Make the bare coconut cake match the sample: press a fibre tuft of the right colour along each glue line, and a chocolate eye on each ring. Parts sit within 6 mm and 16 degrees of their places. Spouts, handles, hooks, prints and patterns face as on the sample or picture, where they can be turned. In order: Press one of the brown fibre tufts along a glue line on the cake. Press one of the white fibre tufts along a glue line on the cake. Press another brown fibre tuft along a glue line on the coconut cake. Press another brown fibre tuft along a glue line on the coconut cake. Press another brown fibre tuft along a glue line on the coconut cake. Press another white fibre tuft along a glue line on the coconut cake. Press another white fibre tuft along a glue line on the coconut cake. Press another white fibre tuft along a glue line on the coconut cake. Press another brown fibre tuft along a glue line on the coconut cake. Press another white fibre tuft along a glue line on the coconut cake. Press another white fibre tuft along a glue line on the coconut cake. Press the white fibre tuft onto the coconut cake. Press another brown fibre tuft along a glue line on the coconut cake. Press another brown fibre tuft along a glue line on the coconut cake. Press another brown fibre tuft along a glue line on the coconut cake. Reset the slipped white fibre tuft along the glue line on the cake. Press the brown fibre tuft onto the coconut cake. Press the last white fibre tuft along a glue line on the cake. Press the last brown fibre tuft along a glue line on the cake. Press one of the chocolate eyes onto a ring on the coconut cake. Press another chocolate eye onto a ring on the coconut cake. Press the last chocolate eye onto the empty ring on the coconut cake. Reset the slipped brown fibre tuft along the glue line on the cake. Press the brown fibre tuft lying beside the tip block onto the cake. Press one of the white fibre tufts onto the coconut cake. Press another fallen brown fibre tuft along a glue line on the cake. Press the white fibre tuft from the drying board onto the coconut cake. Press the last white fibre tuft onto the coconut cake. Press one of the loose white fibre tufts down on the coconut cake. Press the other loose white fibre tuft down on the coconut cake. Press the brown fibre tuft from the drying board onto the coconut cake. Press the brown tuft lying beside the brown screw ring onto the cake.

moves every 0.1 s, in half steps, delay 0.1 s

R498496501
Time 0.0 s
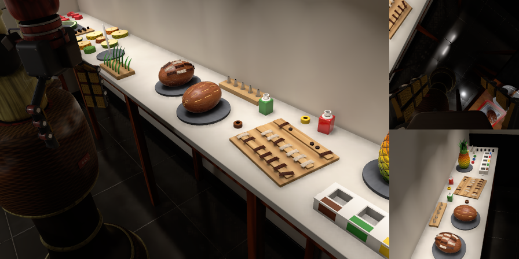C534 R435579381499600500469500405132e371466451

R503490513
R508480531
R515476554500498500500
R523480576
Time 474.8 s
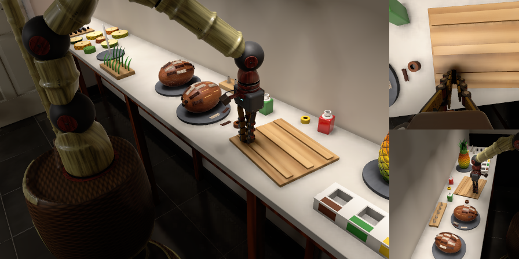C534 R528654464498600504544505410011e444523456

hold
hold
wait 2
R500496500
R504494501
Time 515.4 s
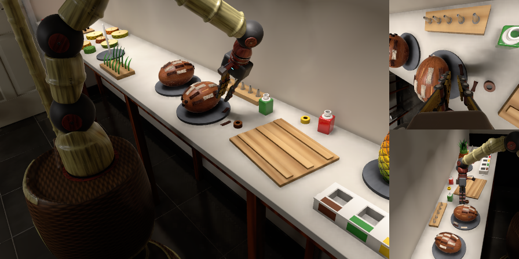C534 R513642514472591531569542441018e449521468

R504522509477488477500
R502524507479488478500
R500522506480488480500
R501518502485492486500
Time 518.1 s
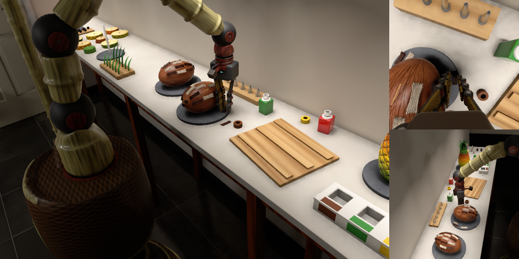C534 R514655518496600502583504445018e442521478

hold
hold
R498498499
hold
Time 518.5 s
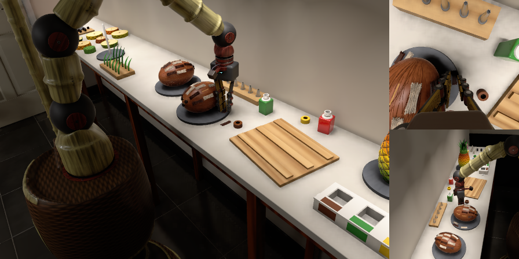C534 R514655518496600502583504445018e442521477

R501500498
hold
R499500498
hold
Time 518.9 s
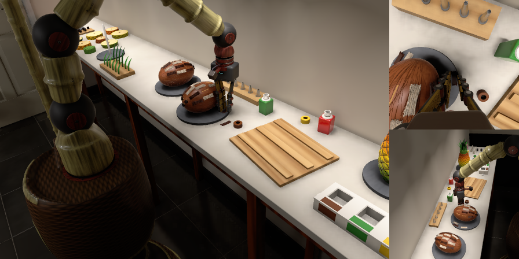C534 R514655518496600502583504445018e443521478

R499500498
hold
R499500498
R499498498
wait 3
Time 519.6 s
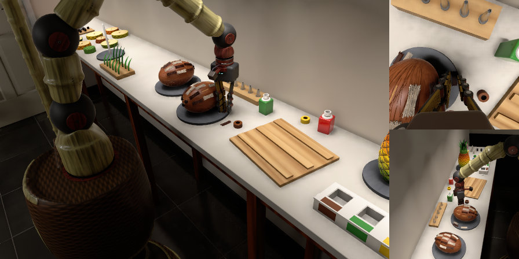C534 R514656518496600502583504445018e443521478

hold
hold
hold
R499496498
R499496498500500500491
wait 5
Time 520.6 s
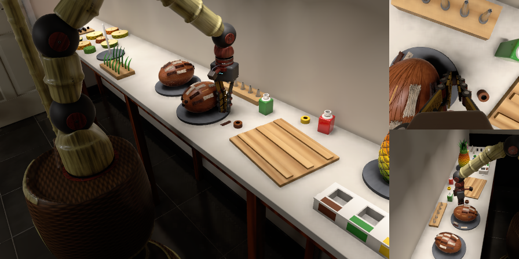C534 R514656518496600502583504445011e443521478

hold
hold
R501488496
R502476494
R504458493502492501500
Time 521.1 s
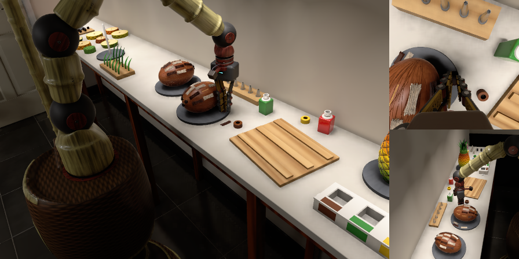C534 R514654517496600502583504445011e442520477

R504444486500484500500
R510438471501476498500
R514442456501470498500
R517458444501466498500
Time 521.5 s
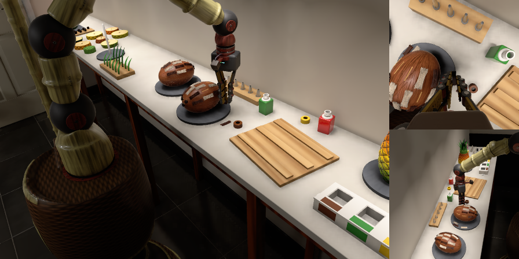C534 R516643513497600502590504457011e438517474

R519472437499464498500
R519484435498464499500
R519490437498464499500
R519498437499464498500
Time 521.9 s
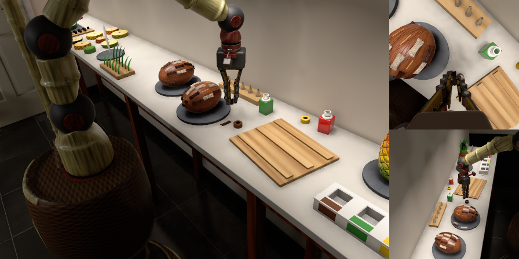C534 R520638500497600502599503483011e436515469

R517502436499464498500
R517506436499466498500
R519510437499466498500
R519516435499464498500
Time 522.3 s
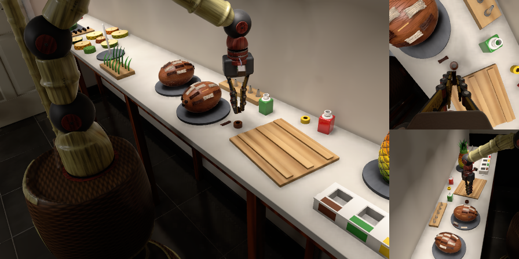C534 R524639487498600501599502510011e438515465

R520518433499464498500
R517524434499468498500
R514528440499472498500
R510528455499478498500
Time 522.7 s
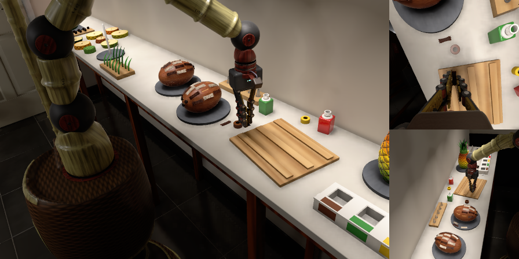C534 R528646471499600501593501537011e442517460

R507524475499486498500
R503516490499492498500
R499508498
hold
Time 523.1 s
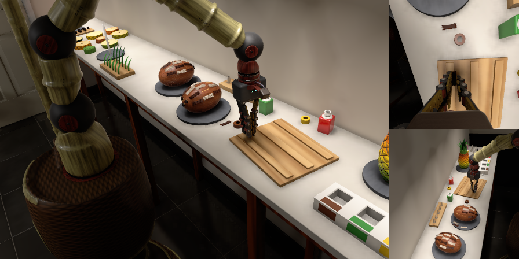C534 R530650467500600500590500544011e445519459

R498498499500500500500
R498496499
hold
hold
hold
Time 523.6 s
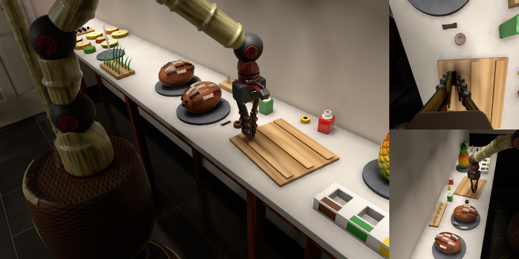C534 R529650467500600500590500544011e445519459

R498498501
R497498503
hold
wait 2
R496504499
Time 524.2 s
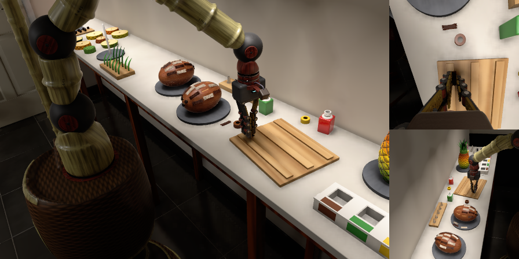C534 R529650468500600500590500544011e445519459

R494512498
R496514499
R498510499
R498504499
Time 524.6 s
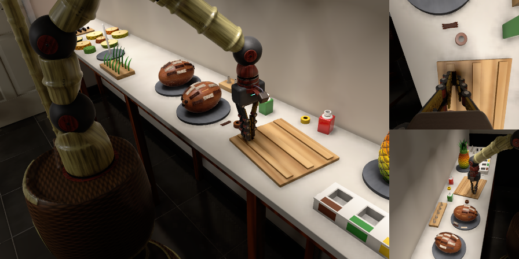C534 R529653468500600500590500544011e446520459

R498500499500500500504
hold
R498496499500500500514
hold
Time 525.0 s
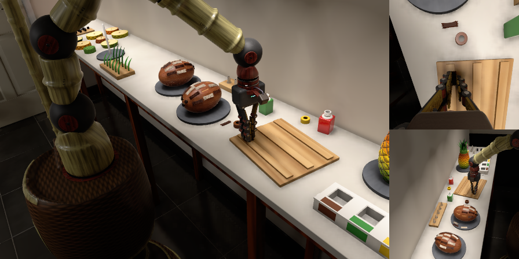C534 R529654468500600500590500544013e446520459

hold
hold
R498496501500500500509
hold
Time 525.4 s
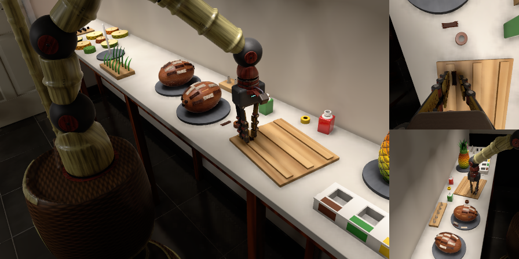C534 R529654468500600500590500544028e446520459

R498496499
hold
R500496500
R505496503
R513498507
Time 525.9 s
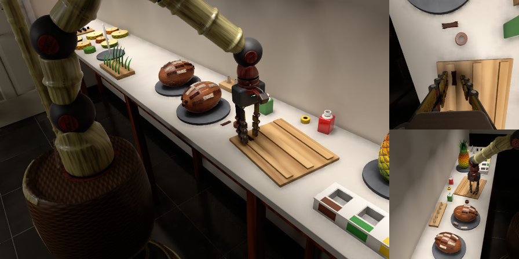C534 R529654468500600500590500544034e447520459

R513498507
R507498504
R505496503
R503496503
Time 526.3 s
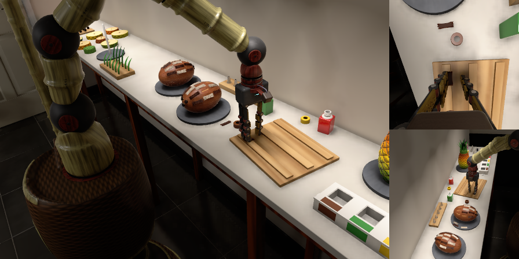C534 R532654469499600500590500544034e449521460

R503496503
R503498503
R505498503
R505498503
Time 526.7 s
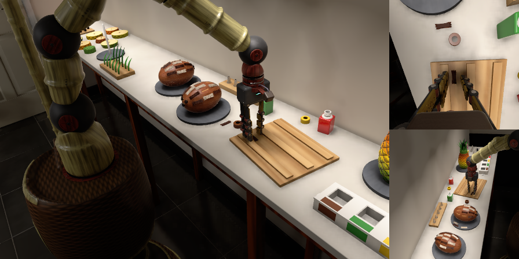C534 R533654470500600500590500544034e450522460

R507496504
R507496504
R505496503
R506496502
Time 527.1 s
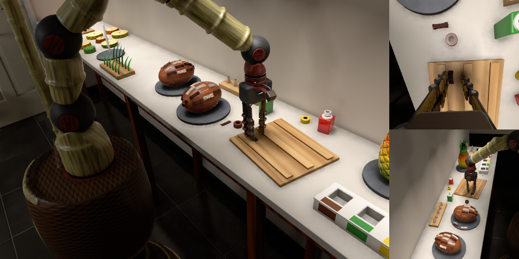C534 R535654471500600500590500544034e451522461

hold
R498496499
R492488498
R489482495501500498492
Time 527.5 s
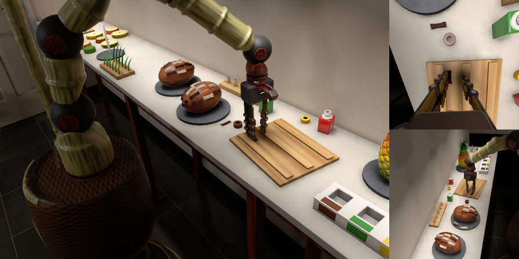C534 R536653471500600500590500544034e451522460

R485482494
R481488493
R487492495
R493496496
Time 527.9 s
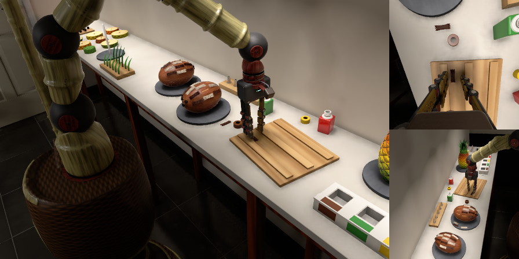C534 R533651470501600500590499544034e448520460

hold
hold
hold
hold
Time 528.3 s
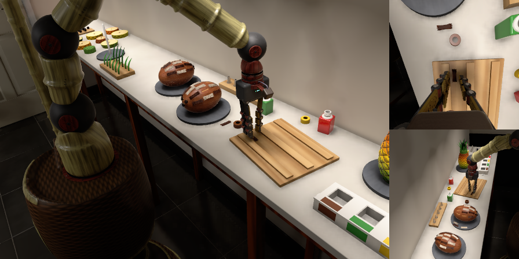C534 R532651469500600500590500544026e447520460

hold
R503506503500500500482
R509514504
R507514504
R501508502
R496502499
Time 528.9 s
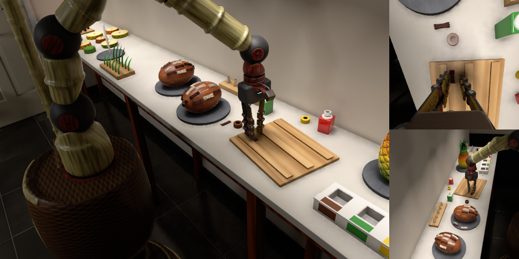C534 R534654470500600500590500544025e450522460

R496502499
R498502499
R498504499
R498502499
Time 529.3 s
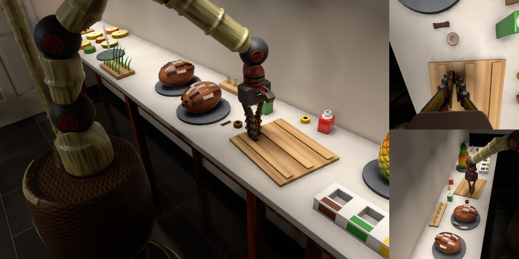C534 R534655470500600500590500544006e450522460

R498500499
R500500500
R501500502
R503500503
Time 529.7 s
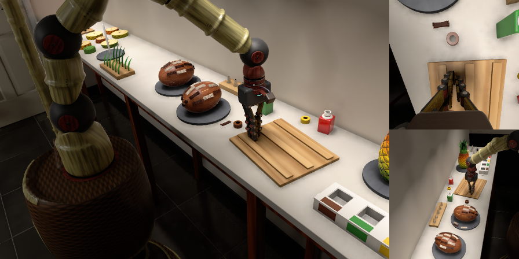C534 R534655470500600500590500544006e451522460

R505500503
R505500503
R503500503
R503500503
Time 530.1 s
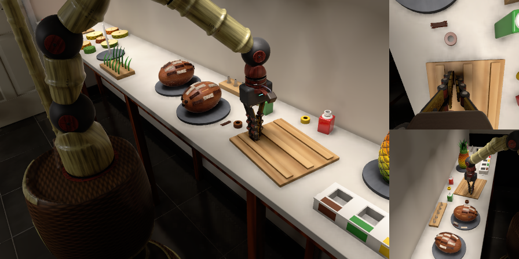C534 R535655471500600500590500544006e452523461

R504498501
hold
R500498500
R498494499
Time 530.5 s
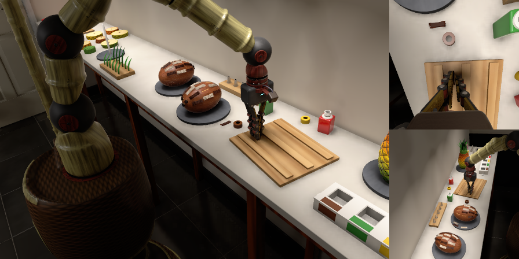C534 R536655471500600500590500544006e452523461

R498486499500500500507
R496480499
R492476498500500500513
R489484495
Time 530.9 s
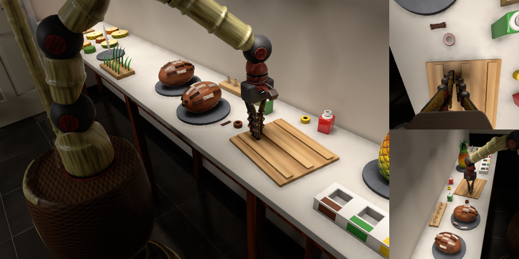C534 R536652471500600500590500544008e450522461

R491492496
hold
hold
hold
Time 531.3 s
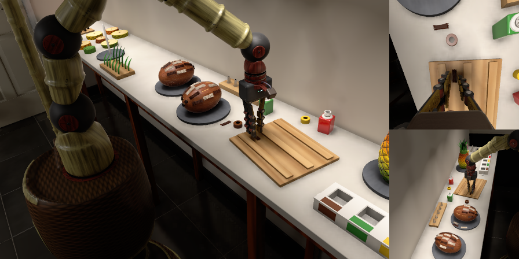C534 R535652470500600500590500544019e450521460

hold
R498504499
R498512499
R500514500
R500510500
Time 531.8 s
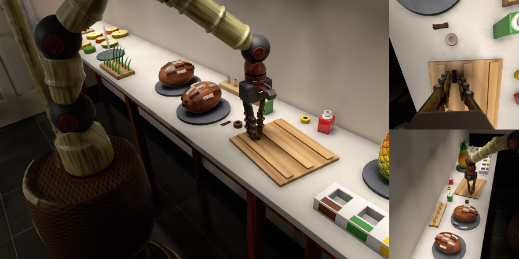C534 R535653470500600500590500544019e450522460

R498508499
R496506501
R498502501
R498500499
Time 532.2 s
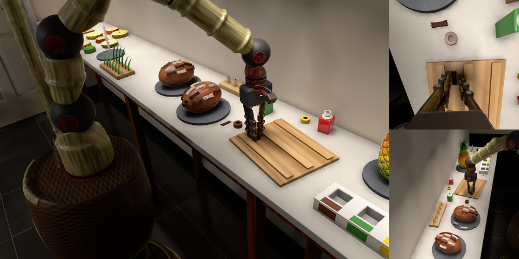C534 R535656471500600500590500544019e452523461

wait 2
R498496499500500500497
R498494499
hold
R498496499501500498500
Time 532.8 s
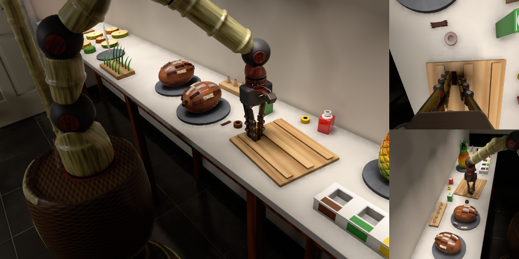C534 R535656471500600500590500544016e452523461

hold
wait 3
R498496499
R498494499
hold
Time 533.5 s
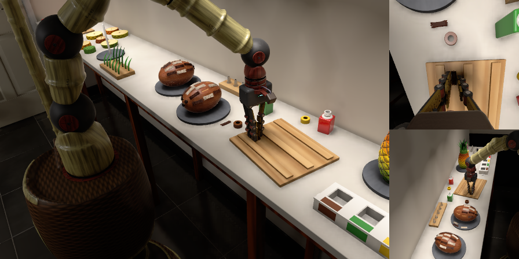C534 R535656471500600500590500544016e451523461

hold
hold
R498498499
hold
hold
R498498499
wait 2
R498496501500500500493
hold
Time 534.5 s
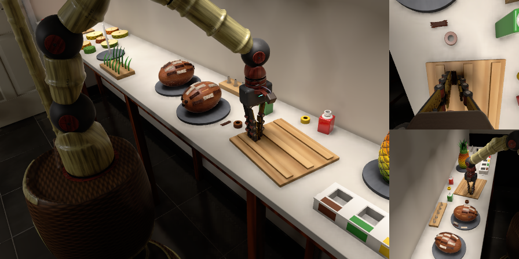C534 R535656470500600500590500544016e451523461

hold
hold
hold
hold
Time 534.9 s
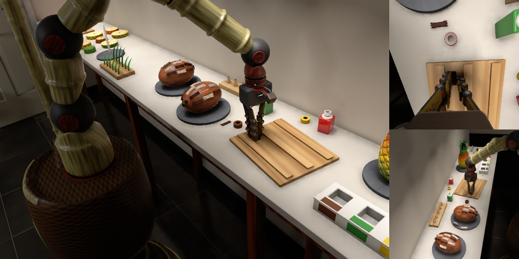C534 R535656471500600500590500544012e451523461

R498496499
R498488499500500500497
R496476501
R489462512497508495500
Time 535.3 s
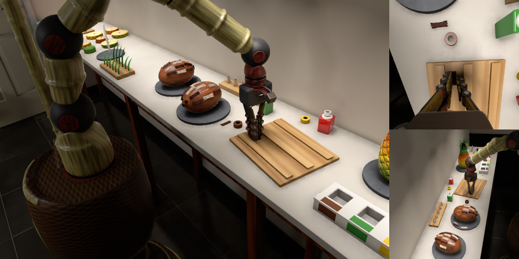C534 R535655471500600500590500544011e451522461

R480450528494516490500
R471444546491520485500
R467444555489524485500
R464450559490528483500
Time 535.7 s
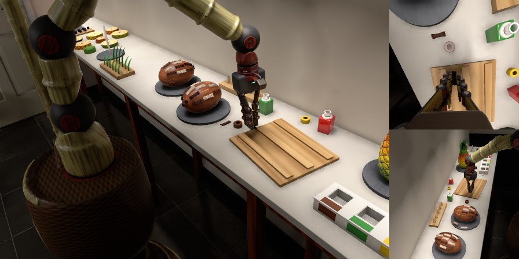C534 R530644478508600495594494533011e438516464

R464454559488530482500
R464456559488532482500
R466458557490532481500
R467464554490530481500
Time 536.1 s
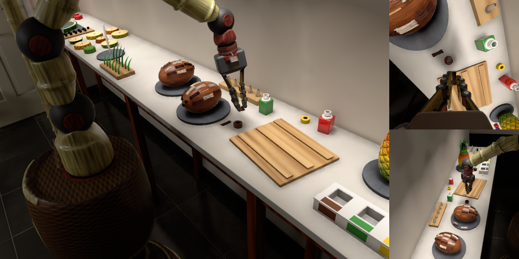C534 R523634491519596482598483512011e426512468

R468466552490530483500
R470468552488532482500
R470470552488532482500
R470474552490530481500
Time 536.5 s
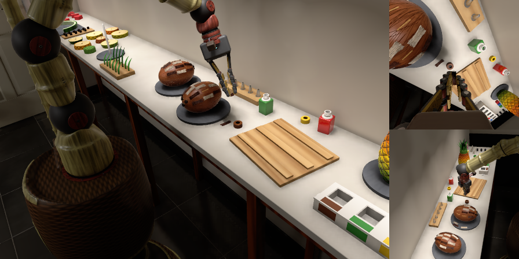C534 R516627503528591468595468492011e423513473

R470474552490530481500
R468476552488532482500
R470478552488532482500
R469482554490530481500
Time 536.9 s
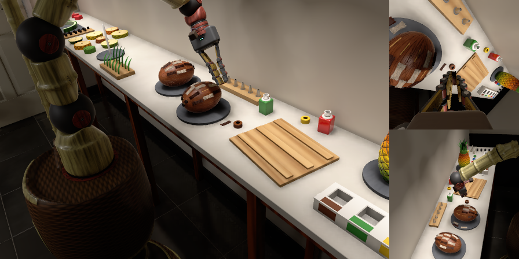C534 R511623514531584455586455477011e423514480

R469486556490530481500
R467490555488532482500
R466494557488532482500
R466502559488530482500
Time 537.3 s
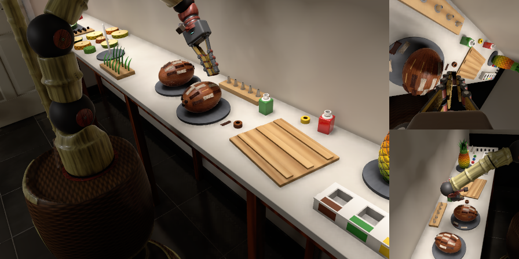C534 R504620527531575441572441463011e427519493

R465508561489530480500
R463522561489530480500
R464536557488530482500
R471552546489528485500
